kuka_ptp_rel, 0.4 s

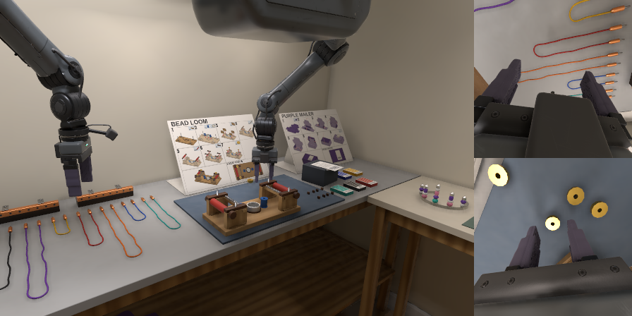R joints 59 47 -111 88 -45 -19 -10, 371 -301 57, 0 0 -100, -67 -74 0, 43. L joints 85 51 -130 103 -48 -12 -156, 390 323 159, 0 0 -100, 91 -41 0, 94. Torso joints 775. Base. Camera -459 417 457, 78 -56 -28, -57 -82 2

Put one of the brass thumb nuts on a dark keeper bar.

R: PTP_REL {A1 -1.40, A2 -1.38, A3 -0.15, A4 -2.60, A5 1.50, A6 0.47, A7 -0.97}
L: PTP_REL {A1 0.03, A2 0.08, A3 -0.03, A4 0.06, A5 -0.02, A6 -0.02, A7 -0.03}
